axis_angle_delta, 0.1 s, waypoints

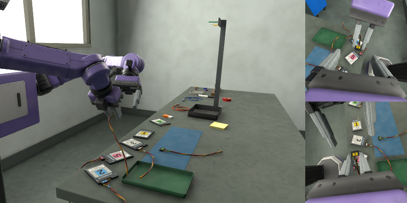R 558 57 167, 1 59 -81, 100 -1 1, 23. L 558 118 189, 7 -74 -67, -99 -10 0, 94. Camera 915 -652 409, -28 93 -24, 95 30 3

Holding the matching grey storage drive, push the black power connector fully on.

right position: -0.1 -0.2 -0.1; rotation: 0.31 0.26 -0.91 0.2; gripper: 0.0
left position: 0.6 3.4 -2.0; rotation: 0.99 0.08 -0.10 14.2
